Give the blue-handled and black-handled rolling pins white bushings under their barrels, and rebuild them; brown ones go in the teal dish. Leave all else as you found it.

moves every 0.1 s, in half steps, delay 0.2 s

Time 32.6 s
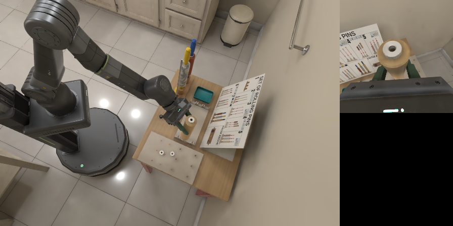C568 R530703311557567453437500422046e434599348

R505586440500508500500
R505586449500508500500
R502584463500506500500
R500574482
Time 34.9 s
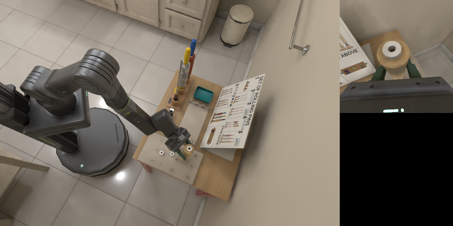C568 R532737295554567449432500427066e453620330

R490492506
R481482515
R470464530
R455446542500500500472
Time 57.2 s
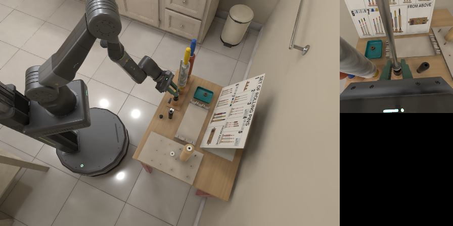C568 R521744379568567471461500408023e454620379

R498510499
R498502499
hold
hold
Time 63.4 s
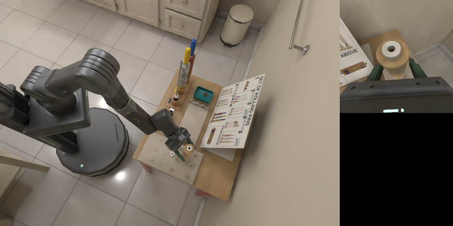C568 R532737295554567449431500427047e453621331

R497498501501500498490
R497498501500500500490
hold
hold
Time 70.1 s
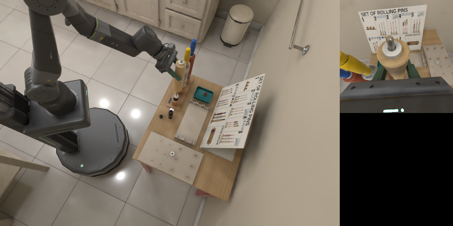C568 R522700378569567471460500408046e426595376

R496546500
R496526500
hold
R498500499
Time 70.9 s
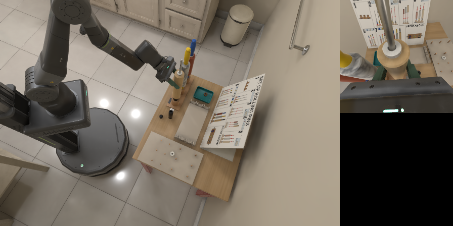C568 R522714378569567471461500408046e434600377

hold
hold
R496498500
R487490503
R476478508
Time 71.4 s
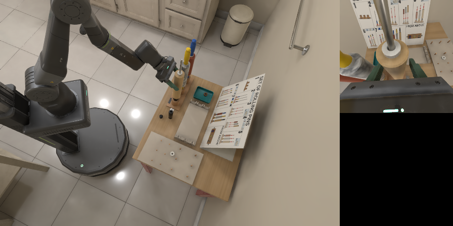C568 R522714378568567471460500408066e434600377

R458458517
R445446522
R446452518
R454468511500500500478
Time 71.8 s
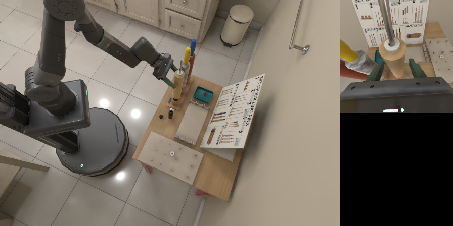C568 R515708381569567471461500408066e424594378

R453496495
R447520481
R457534474
R475540474
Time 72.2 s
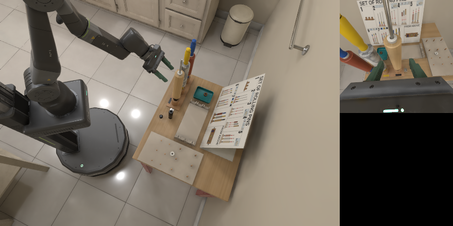C568 R505704382569567471461500408066e417591377

R486544473
R487548471
R495564464
R505584458
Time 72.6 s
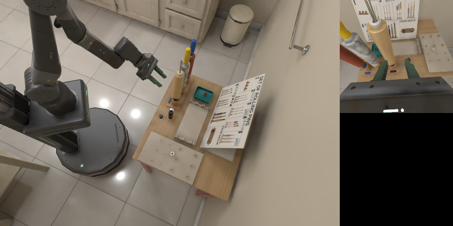C568 R499713377569566471461500408044e424593375

R511594454
R510594456
R511590459
R512582461
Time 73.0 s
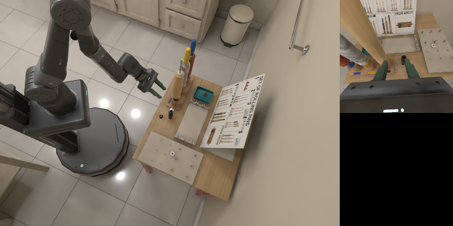C568 R501731368569567471460500408044e443606369

R511560470
R508536479
R503516490
hold
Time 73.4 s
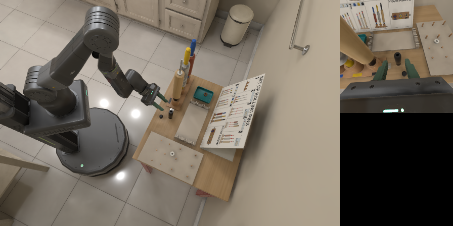C568 R503746361569567471461500408044e455618363

hold
hold
hold
hold
R499496502
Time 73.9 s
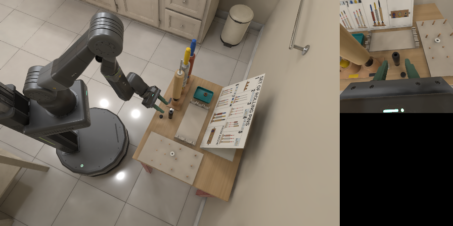C568 R504748360569567471461500408044e456619362

hold
R499498502
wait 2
R504508497
R512518495
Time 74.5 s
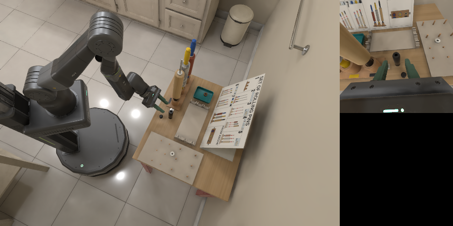C568 R504748360569567471461500408044e456619363

R521534490
R529548487
R534548485
R534540485
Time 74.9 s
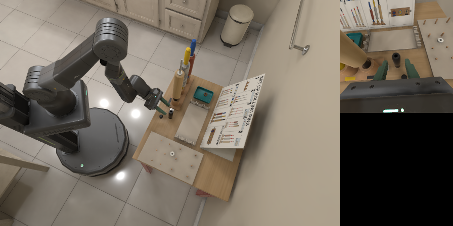C568 R508755358569567471461500408044e461626361

R523526489500500500500
R514516494
R506506496
hold
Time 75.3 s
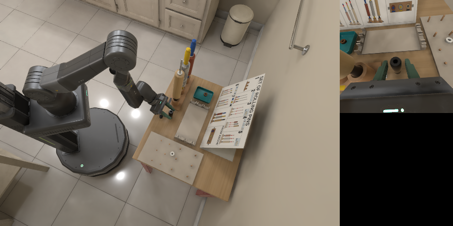C568 R514762356568567471461500408044e465632358

hold
R497498501500500500460
R497498501500500500460
R497498501500500500460
R500498500500500500460
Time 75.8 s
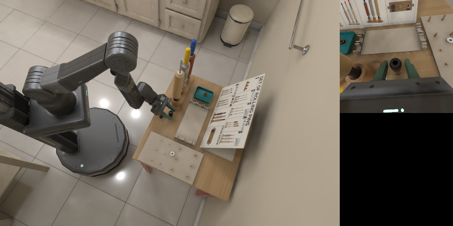C568 R514762355568567471461500408040e466633358

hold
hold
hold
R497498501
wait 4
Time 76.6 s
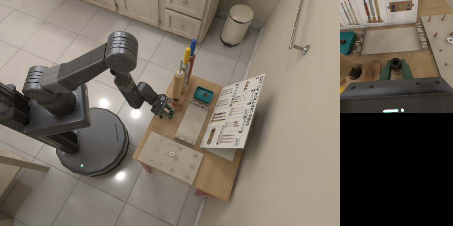C568 R515762355568567471461500408024e466632358

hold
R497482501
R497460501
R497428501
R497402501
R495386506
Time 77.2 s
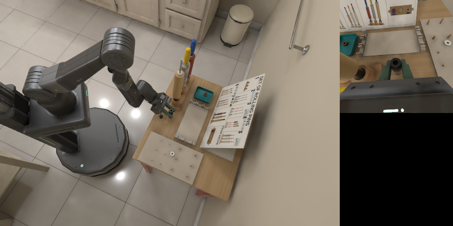C568 R515754356568567471461500408025e461625358

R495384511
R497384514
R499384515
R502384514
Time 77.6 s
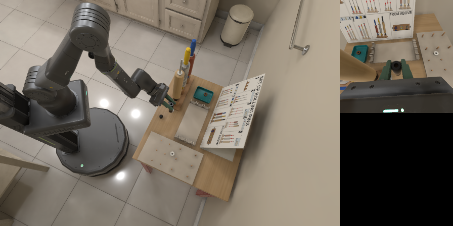C568 R514729357568567471461500408024e443605361

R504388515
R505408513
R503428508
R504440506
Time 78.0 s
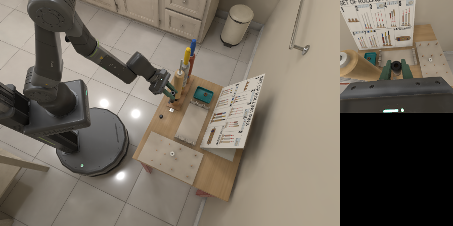C568 R515706361568567471461500408024e425593365

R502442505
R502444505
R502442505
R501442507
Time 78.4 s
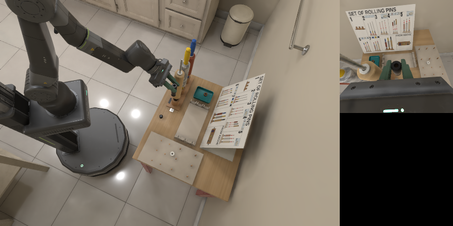C568 R516694362568567471461500408024e415588366

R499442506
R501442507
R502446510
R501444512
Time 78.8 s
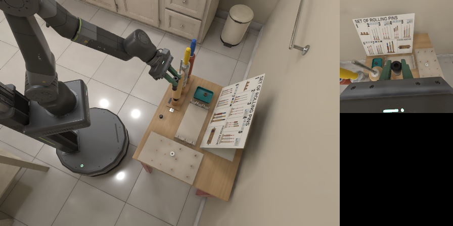C568 R516682363568567471461500408024e407585367

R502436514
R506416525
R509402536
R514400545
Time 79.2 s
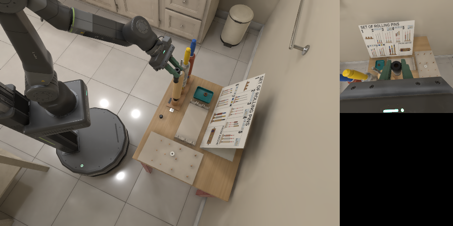C568 R517667367568567471461500408024e400583368

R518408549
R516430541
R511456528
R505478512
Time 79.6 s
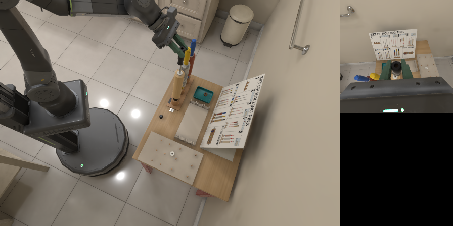C568 R521649377568567471461500408024e397582369

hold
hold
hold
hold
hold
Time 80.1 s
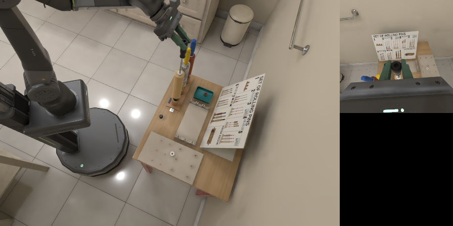C568 R522646378568567471461500408024e398583370

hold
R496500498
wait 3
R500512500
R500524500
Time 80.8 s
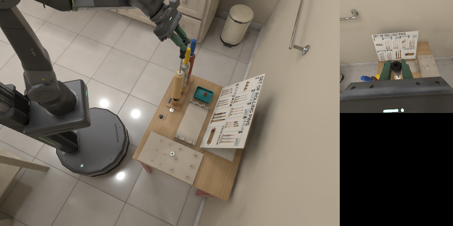C568 R522646378568567471461500408024e398583370

R500528500
R500526500
R498530499
R498538499
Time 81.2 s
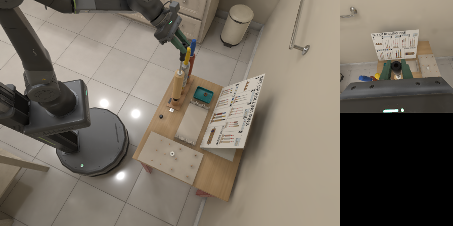C568 R522652378568567471461500408024e400583371

R498560499
R498578499
R498580499
R498566499
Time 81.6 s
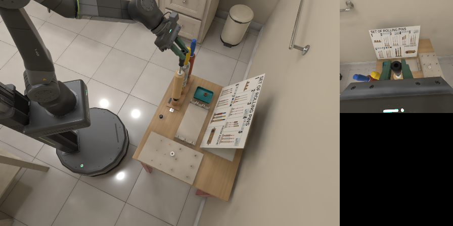C568 R522664378568567471460500408024e404585372

R498544499
R496526498
R496512500
hold
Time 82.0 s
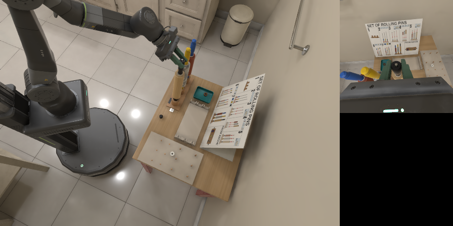C568 R522675378568567471461500408024e409587374

hold
hold
R498500499
hold
hold
hold
R498498499
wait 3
R498498499500500500520
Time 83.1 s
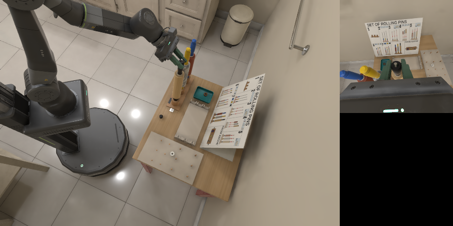C568 R522675378568567471461500408024e409587374

hold
hold
hold
hold
hold
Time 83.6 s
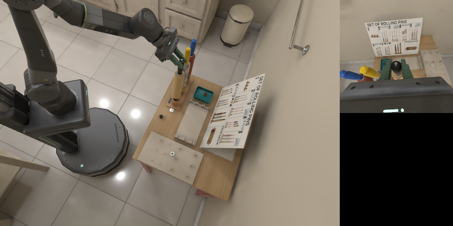C568 R522675378568567471461500408040e409587374

R496496500
R487488505
R473478509
R456462516
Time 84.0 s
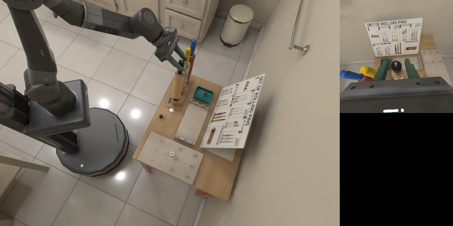C568 R521674379568567471461500408044e408586373

R449454517500500500494
R458472513
R470504503
R475544492500502500500
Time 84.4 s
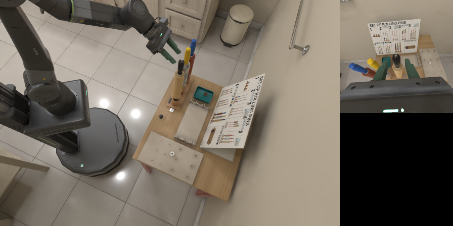C568 R512667382568567471461500408043e398583372

R472576484
R470596479
R470600479500502500500
R476584481
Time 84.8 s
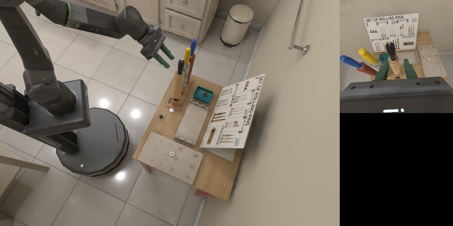C568 R506681380568567470460500408038e402584372

R480564486
R482554487502500501500
R484552488
R486552487
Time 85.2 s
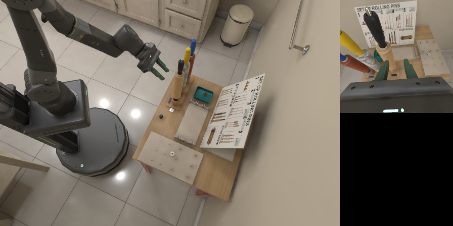C568 R502697377568567470459500409038e410587373

R488552488500502500500
R488552488
R486558487
R483578480500502500500
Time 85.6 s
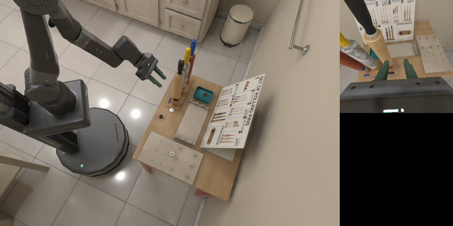C568 R499708374568567469458500409038e419591373

R478598476500504500500
R479608474502504501500
R479608474502504501500
R477608475500506500500
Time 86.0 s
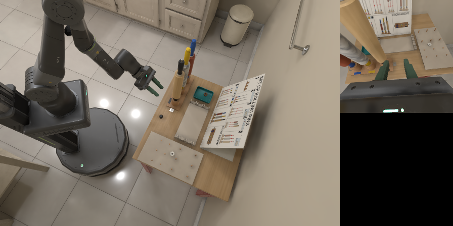C568 R495728369567567467456500410038e437602373

R475606474
R480604472500502500500
R486596473500502500500
R493572479
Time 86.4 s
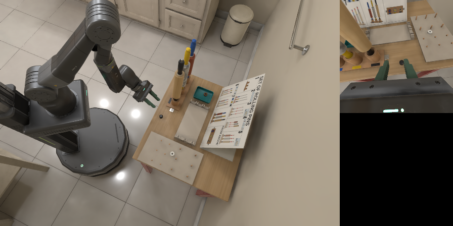C568 R491751364566567466453500411038e458622372

R498542486
R499518493
hold
hold
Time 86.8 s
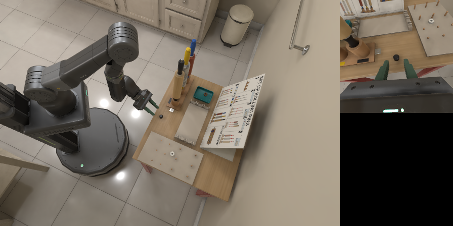C568 R490763360566567465453500412038e466634369

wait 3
R499498502
hold
hold
R501500498
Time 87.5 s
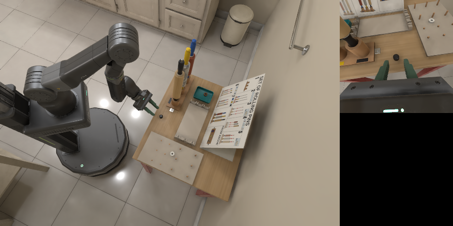C568 R490763361566567465453500412038e466634369

R507508495
R516518490
R530530484
R539536479
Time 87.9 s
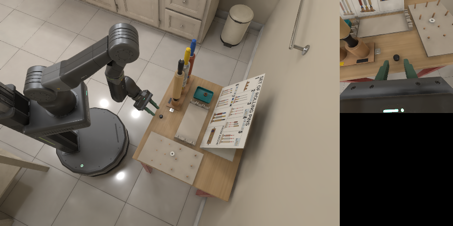C568 R492764360566567465453500412038e467636367

R531532482
R519520489
R507510495
R503502499
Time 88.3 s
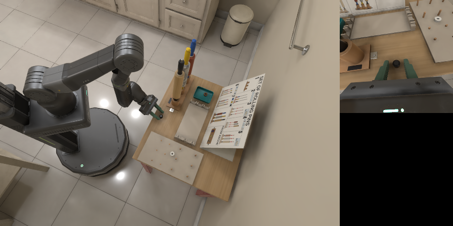C568 R499771356565567465453500412038e470642363

hold
R499498502500500500462
hold
hold
